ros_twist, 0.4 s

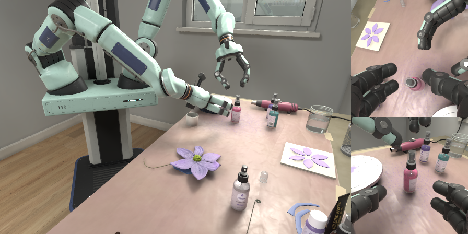R 460 442 848, -20 87 -45, 97 22 0, 74, tips 0 -49 177, 15 47 178, -15 47 178. L 428 523 927, 61 -5 -79, -43 -86 -27, 39, tips 0 32 177, 15 -29 178, -15 -29 178. Camera 1217 9 1180, -87 28 -41, 31 95 1

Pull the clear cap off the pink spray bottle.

right_twist: {linear: {x: -0.008, y: 0.058, z: -0.021}, angular: {x: 0.02, y: 0.00, z: 0.03}}
right_gripper: {position: 0.074}
right_thumb: {thumb_x: 0.000, thumb_y: 0.000, thumb_z: 0.000}
right_index: {index_x: 0.000, index_y: 0.000, index_z: 0.000}
right_middle: {middle_x: 0.000, middle_y: 0.000, middle_z: 0.000}
left_twist: {linear: {x: 0.000, y: 0.000, z: 0.000}, angular: {x: 0.00, y: 0.00, z: 0.00}}
left_gripper: {position: 0.040}
left_thumb: {thumb_x: 0.000, thumb_y: 0.000, thumb_z: 0.000}
left_index: {index_x: 0.000, index_y: 0.000, index_z: 0.000}
left_middle: {middle_x: 0.000, middle_y: 0.000, middle_z: 0.000}
